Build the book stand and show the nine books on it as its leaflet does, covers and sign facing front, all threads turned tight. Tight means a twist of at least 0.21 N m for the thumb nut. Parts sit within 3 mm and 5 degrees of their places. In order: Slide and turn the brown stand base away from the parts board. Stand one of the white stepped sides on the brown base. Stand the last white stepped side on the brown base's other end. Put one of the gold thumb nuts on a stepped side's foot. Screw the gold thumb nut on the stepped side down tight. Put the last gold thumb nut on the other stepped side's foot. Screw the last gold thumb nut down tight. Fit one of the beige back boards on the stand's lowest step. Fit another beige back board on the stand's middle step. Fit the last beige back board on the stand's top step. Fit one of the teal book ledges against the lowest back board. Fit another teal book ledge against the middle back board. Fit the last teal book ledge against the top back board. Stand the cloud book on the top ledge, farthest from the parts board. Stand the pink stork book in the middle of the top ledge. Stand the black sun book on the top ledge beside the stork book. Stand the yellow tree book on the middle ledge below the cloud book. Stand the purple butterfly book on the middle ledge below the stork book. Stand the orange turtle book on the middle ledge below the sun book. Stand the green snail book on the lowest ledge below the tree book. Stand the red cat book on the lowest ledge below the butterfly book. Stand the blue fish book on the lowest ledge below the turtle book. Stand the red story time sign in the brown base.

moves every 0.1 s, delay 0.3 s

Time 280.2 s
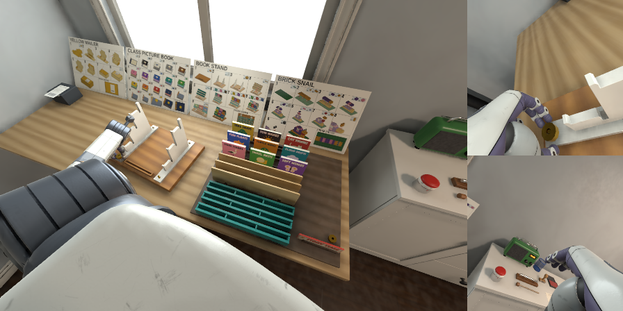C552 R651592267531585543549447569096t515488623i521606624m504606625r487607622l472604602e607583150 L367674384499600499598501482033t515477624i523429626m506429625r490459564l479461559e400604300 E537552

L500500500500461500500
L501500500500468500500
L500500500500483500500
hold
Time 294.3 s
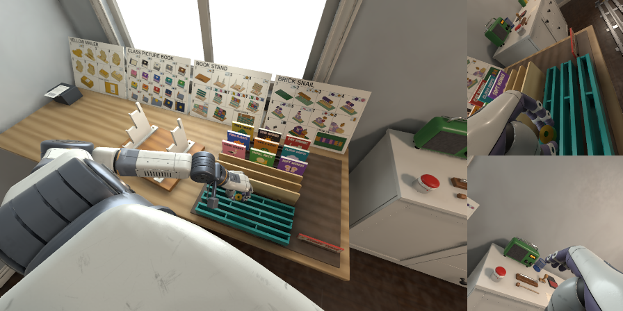C552 R651592267531585543549447569096t515488623i521606624m504606625r487607622l472604602e607583150 L503661330500600500401500484020t515472624i524438625m506436625r490458556l478458551e401588319 E537552

L444499520500496500500
L443499520500495500500
L443499521500496501500
L443499521500496500500e512460510
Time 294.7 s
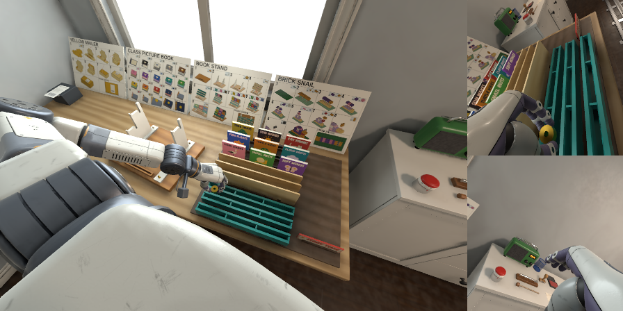C552 R651592267531585543549447569096t515488623i521606624m504606625r487607622l472604602e607583150 L480661338500600500402500479020t515472624i524438625m506436625r490458556l478458551e393563321 E537552

L444500519499496500500
L444500520500496500500
L445499520500496501500
L445499520500495501500
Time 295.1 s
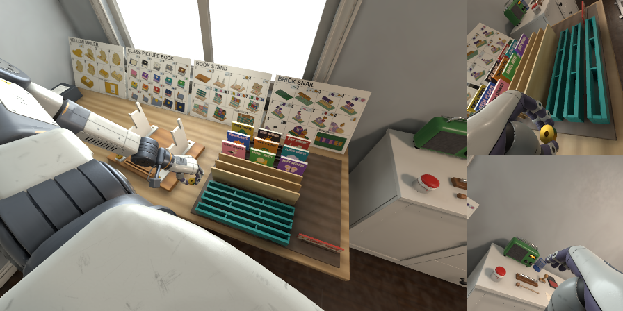C552 R651592267531585543549447569096t515488623i521606624m504606625r487607622l472604602e607583150 L457660345500600500404500473020t516472624i524438625m507436625r490457556l478458551e395542325 E537552

L447503519500496501500
L451510518500496500500
L463517513
L479521507
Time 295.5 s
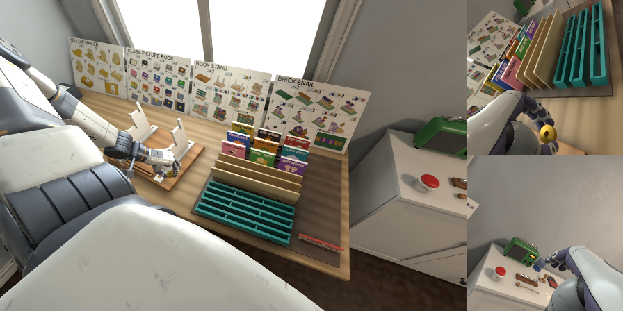C552 R651592267531585543549447569096t515488623i521606624m504606625r487607622l472604602e607583150 L435660353500600500406500467020t516472624i524438625m507436625r490457556l478458551e399534328 E537552

L493518503
L499510501
hold
hold
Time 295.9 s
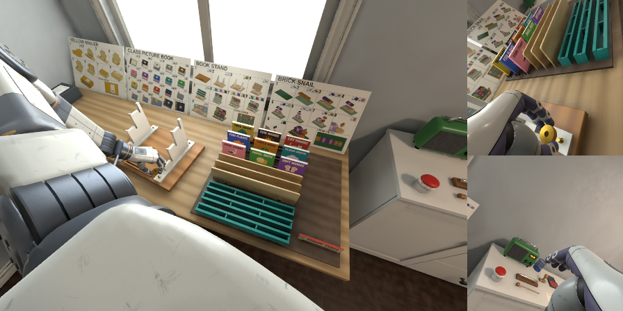C552 R651592267531585543549447569096t515488623i521606624m504606625r487607622l472604602e607583150 L420665358500600499407500464020t516472624i524438625m507437625r490457556l478458551e397541327 E537552

hold
hold
L501502500500499500500
L502504500
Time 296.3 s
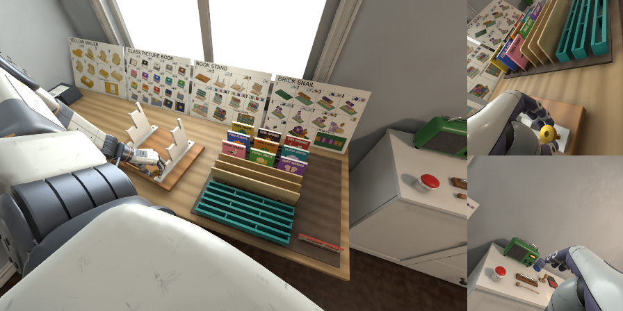C552 R651592267531585543549447569096t515488623i521606624m504606625r487607622l472604602e607583150 L419668359500600500407500464020t516472624i524438625m507436625r490457556l478458551e396544327 E537552

L502506500
L501506500
L501506500
L501506500
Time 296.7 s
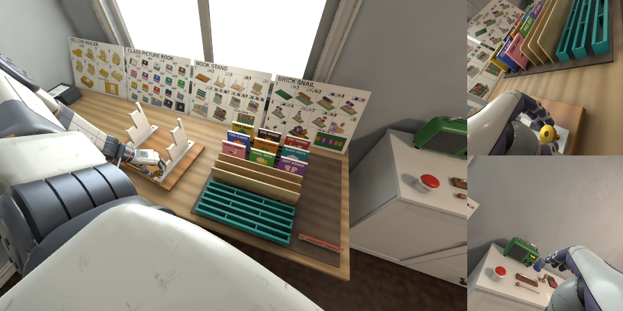C552 R651592267531585543549447569096t515488623i521606624m504606625r487607622l472604602e607583150 L420669359500600500407500463020t516472624i524438625m507437625r490457556l478458551e396544326 E537552

L500506500
L500505500
L500499500
hold
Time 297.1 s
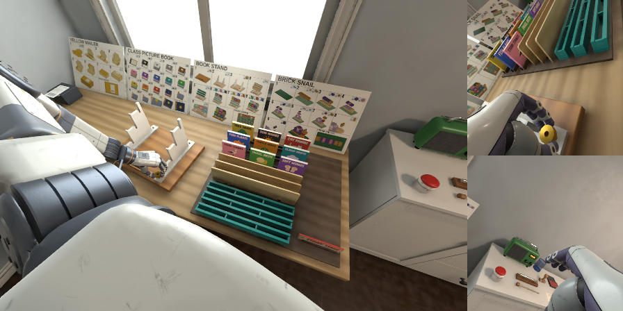C552 R651592267531585543549447569096t515488623i521606624m504606625r487607622l472604602e607583150 L420672359500600500407500463020t516472624i524438625m507437624r490457556l478458551e395547325 E537552

hold
hold
Lt501488497m499504499
hold
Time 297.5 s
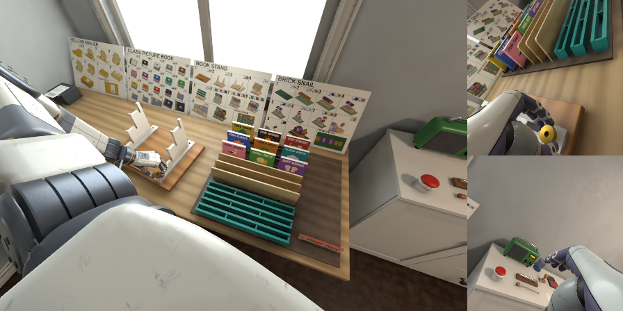C552 R651592267531585543549447569096t515488623i521606624m504606625r487607622l472604602e607583150 L420672359500600500407500463020t516472624i524438625m507437624r490457556l478458551e395547325 E537552

hold
L501497500
L500495500
L500495500
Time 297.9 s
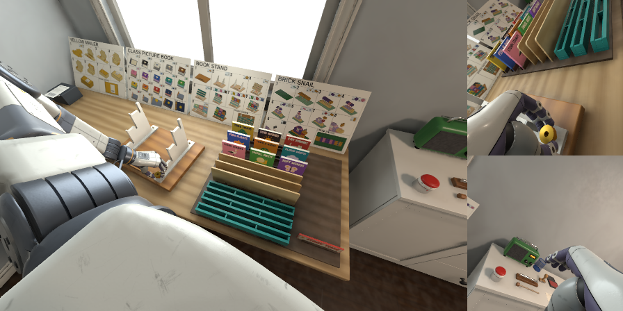C552 R651592267531585543549447569096t515488623i521606624m504606625r487607622l472604602e607583150 L420672359500600500407500463020t515472624i524438625m506436625r490457556l478458551e395547325 E537552

hold
hold
hold
L500501500
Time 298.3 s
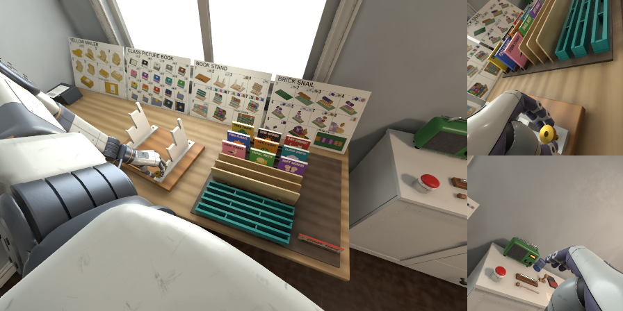C552 R651592267531585543549447569096t515488623i521606624m504606625r487607622l472604602e607583150 L420670359500600500407500463020t515472624i524438625m506436625r490457556l478458551e395546326 E537552

L500503500
L500504500501501500500
L500505500
L500505500
L500505500
L500499500
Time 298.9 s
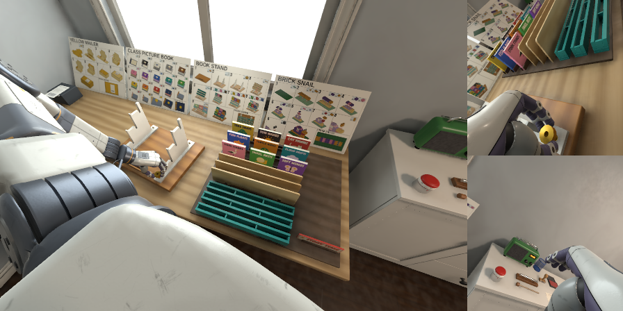C552 R651592267531585543549447569096t515488623i521606624m504606625r487607622l472604602e607583150 L420671359500600500407500463020t515472624i524438625m506436625r490457556l478458551e395547325 E537552

hold
hold
hold
hold
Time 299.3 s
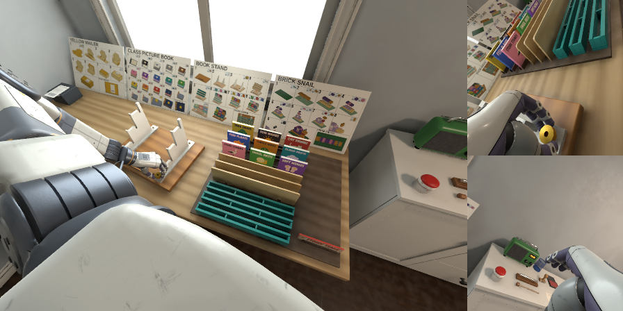C552 R651592267531585543549447569096t515488623i521606624m504606625r487607622l472604602e607583150 L420672358500600500407500464020t515472624i524438625m506437625r490457556l478458551e394548325 E537552

hold
L500497500
L500494500
Lt500488497i499506499
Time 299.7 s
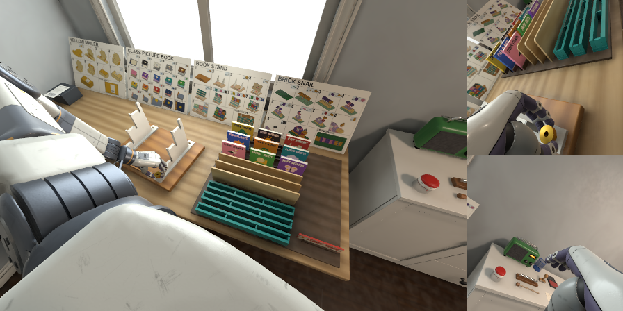C552 R651592267531585543549447569096t515488623i521606624m504606625r487607622l472604602e607583150 L420672359500600501407500464020t515472624i524438625m506436625r490457556l478458551e394548325 E537552

hold
hold
hold
hold
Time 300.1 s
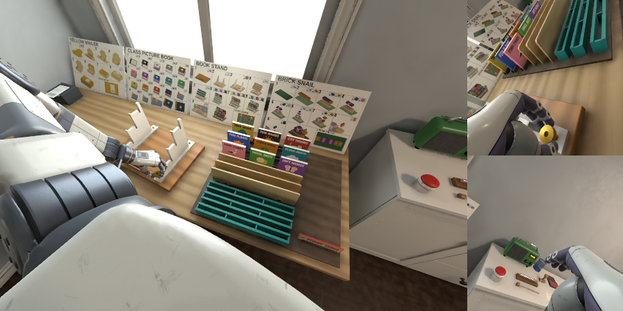C552 R651592267531585543549447569096t515488623i521606624m504606625r487607622l472604602e607583150 L420670359500600501407500464020t515472624i524438626m506436625r490457556l478458551e395546326 E537552

L500501500
L500503500499499499500
L500505500
L500505500
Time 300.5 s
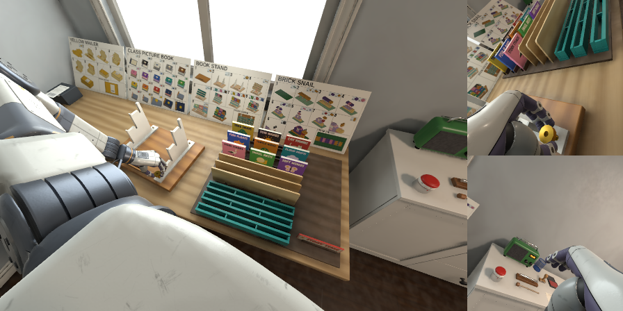C552 R651592267531585543549447569096t515488623i521606624m504606625r487607622l472604602e607583150 L420670359500600501407500464020t514472624i524438626m506436625r490457556l478458551e395546326 E537552

L499505500
L500499500t503488497m500505498
hold
hold
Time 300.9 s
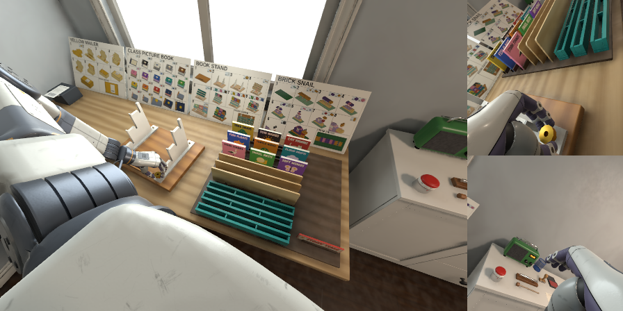C552 R651592267531585543549447569096t515488623i521606624m504606625r487607622l472604602e607583150 L420672359501600500407501463020t514472624i524439626m506436625r490457556l478458551e394548325 E537552

hold
hold
hold
hold
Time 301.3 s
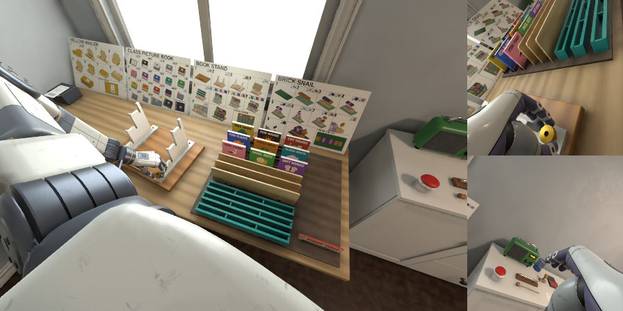C552 R651592267531585543549447569096t515488623i521606624m504606625r487607622l472604602e607583150 L420671358501600500407501463020t515472624i524438626m506436625r490457556l478458551e394548325 E537552

L500497500
L500495500
L500495500
hold
Li498507497
hold
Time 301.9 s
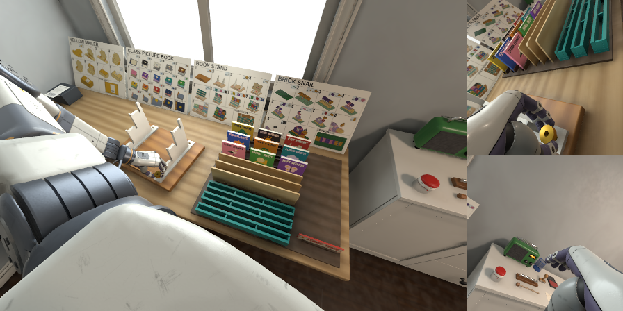C552 R651592267531585543549447569096t515488623i521606624m504606625r487607622l472604602e607583150 L420671358501600500407501463020t515472624i524438626m506436625r490457556l478458551e395547325 E537552

hold
L500501500
L500502500
L499503500
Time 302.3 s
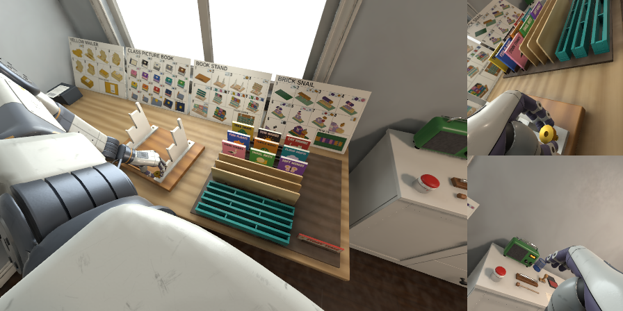C552 R651592267531585543549447569096t515488623i521606624m504606625r487607622l472604602e607583150 L420670358501600500407501463020t515472624i524438626m506436625r490457556l478458551e395546326 E537552

L499503501
L500503501
L500503500
L500504499
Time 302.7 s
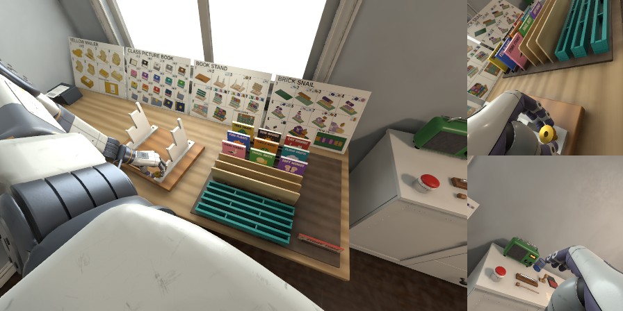C552 R651592267531585543549447569096t515488623i521606624m504606625r487607622l472604602e607583150 L420671358501600500407501463020t515472624i524438625m506436625r490457556l478458551e395547325 E537552

L500505500
L500505500
L500505500
hold
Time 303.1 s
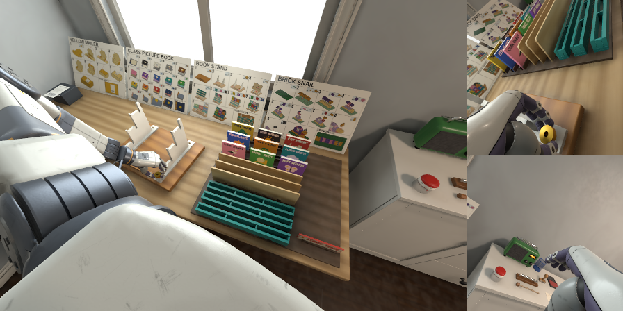C552 R651592267531585543549447569096t515488623i521606624m504606625r487607622l472604602e607583150 L420672359501600500407501463020t515472624i524438625m506436625r490457556l478458551e394548325 E537552

L500500500
hold
hold
L500500500
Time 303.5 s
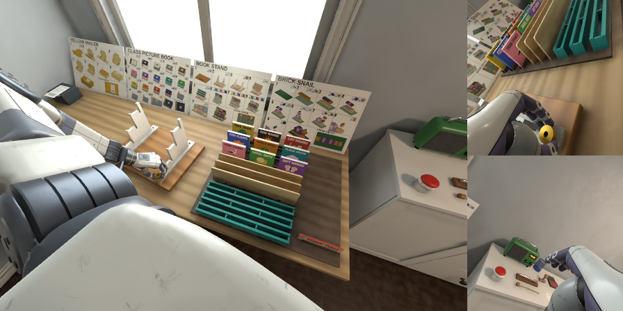C552 R651592267531585543549447569096t515488623i521606624m504606625r487607622l472604602e607583150 L420674359501600500407501463020t515472624i524439625m506437625r490457556l478458551e393550324 E537552

hold
hold
L499500501500505500500t500491498i500505499m500503499
L499499501500512500500t500497500i500502500m500501500
L500499501501523500500t500499500i500501500
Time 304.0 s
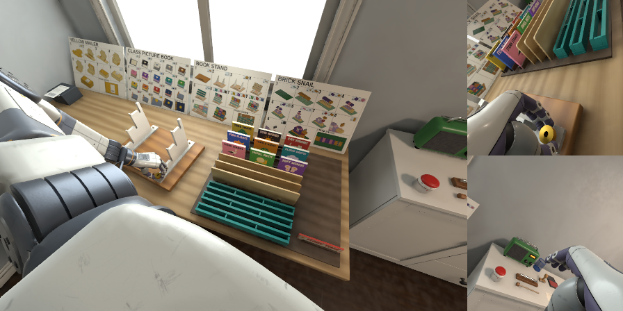C552 R651592267531585543549447569096t515488623i521606624m504606625r487607622l472604602e607583150 L420673359501600500407501463020t515472624i524439625m506437625r490457556l478458551e394550324 E537552

L501500501501532500500m500501500
L500500501500537500500
L499500500500541500500
L499500500500545501500
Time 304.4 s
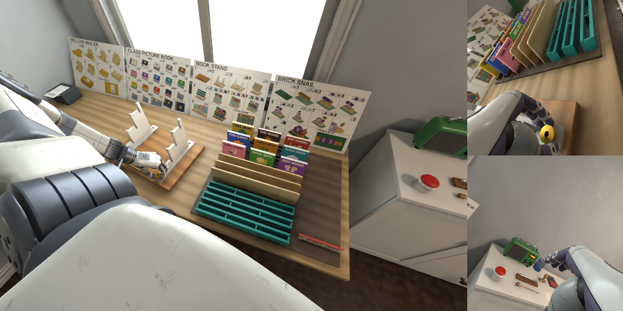C552 R651592267531585543549447569096t515488623i521606624m504606625r487607622l472604602e607583150 L420673359501600500402501478022t516473625i524438626m506436625r490457556l478458551e393552324 E537552

L500500500500549501500t498497499i499502499
L500500501500554501500t498497499m500501499
L500500501500559500500t498496499i499503499
L500500501500561500500
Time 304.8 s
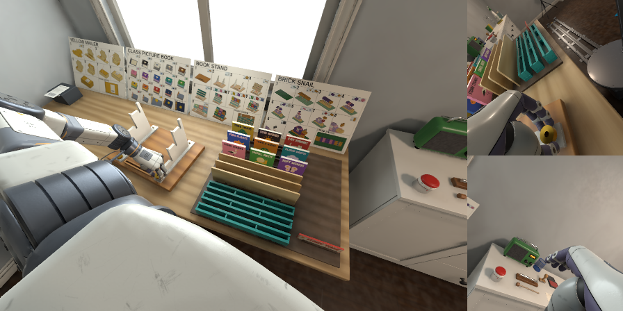C552 R651592267531585543549447569096t515488623i521606624m504606625r487607622l472604602e607583150 L420673359501600500406501533022t516474625i524437626m506436625r490457556l478458551e391563319 E537552

L500500501500549501500t498501499i500498499m500496499
L501499501500524501500t499502499
L501499500500493500500i500498499m500496500
L500500499499465500500t500501500m500499501
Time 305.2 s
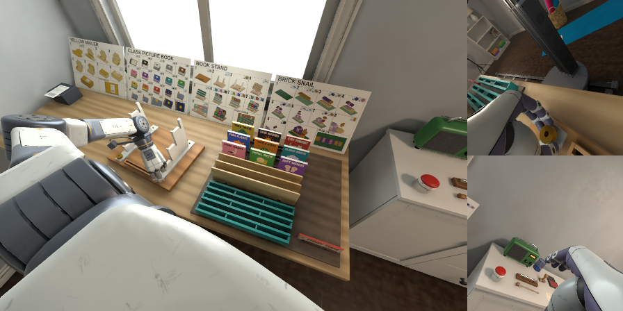C552 R651592267531585543549447569096t515488623i521606624m504606625r487607622l472604602e607583150 L419673359501600500455500590022t516473624i523437626m506436625r490457556l478458551e396576321 E537552

L499500500499447500500
L500500500500440499500t501500501i500497501r500500503l501502504
L500499501500441499500r500501504l500501503
L501499500500448500500m500499500r500501503l501503504
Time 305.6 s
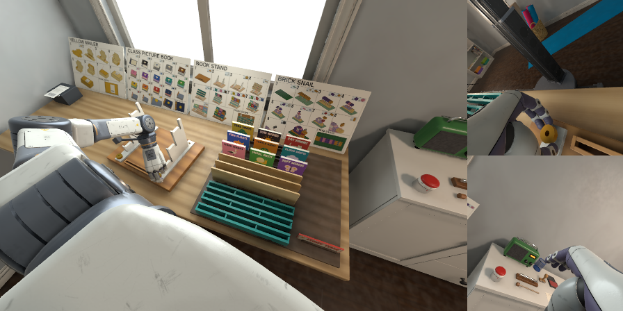C552 R651592267531585543549447569096t515488623i521606624m504606625r487607622l472604602e607583150 L419673359500600500457500590027t515475623i524435624m506432624r490457556l478458551e396576322 E537552

L501499501500453499500r500502504l501501504
L501500501500457499500r500502504l501501504
L501501501500460500500
L500501500500462500500r500500502l500500502
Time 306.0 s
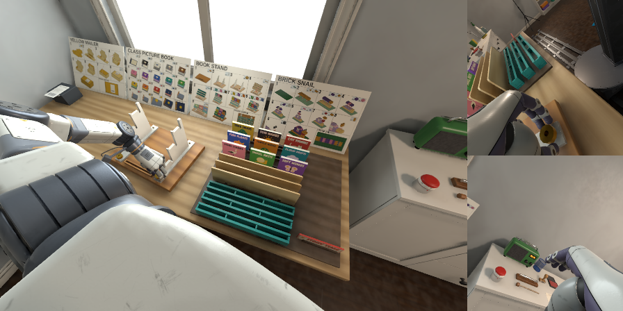C552 R651592267531585543549447569096t515488623i521606624m504606625r487607622l472604602e607583150 L420673359500600500406501534028t515475624i524432625m506432625r490458560l478460554e391564319 E537552

Re500500500 L498501499500470501500t500499500i500504500m500504500r500500503l500500502e504484505
L498501499500489501500t500499500
L501500500501509500500t500499500i500501500m500501500
L501500499501527499500t500494499i500502500m500501500r500500499l500500499
